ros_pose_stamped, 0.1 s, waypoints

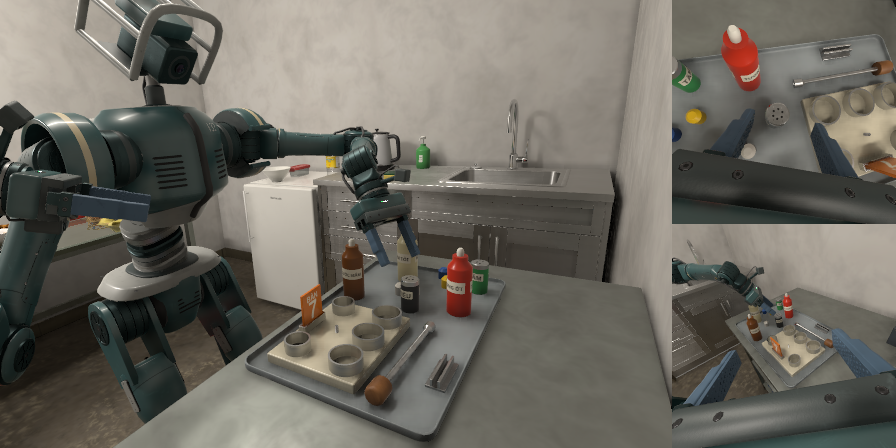R 350 -266 290, 54 79 -29, 84 -54 7, 110. L 539 125 117, 52 -24 -82, -42 -91 0, 69. Base. Camera 832 -538 390, -53 80 -27, 84 54 -6
right_pose: {position: {x: 0.3503, y: -0.2657, z: 0.2905}, orientation: {x: -0.695, y: -0.403, z: -0.536, w: 0.259}}
right_gripper: {position: 0.1100}
left_pose: {position: {x: 0.5394, y: 0.1254, z: 0.1168}, orientation: {x: 0.932, y: -0.202, z: 0.292, w: 0.065}}
left_gripper: {position: 0.0686}
base: {forward: 0.0000, left: 0.0000, turn_left: 0.000}

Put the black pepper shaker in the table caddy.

right_pose: {position: {x: 0.3507, y: -0.2653, z: 0.2912}, orientation: {x: -0.695, y: -0.403, z: -0.536, w: 0.259}}
left_pose: {position: {x: 0.5439, y: 0.1319, z: 0.0975}, orientation: {x: 0.930, y: -0.214, z: 0.290, w: 0.066}}
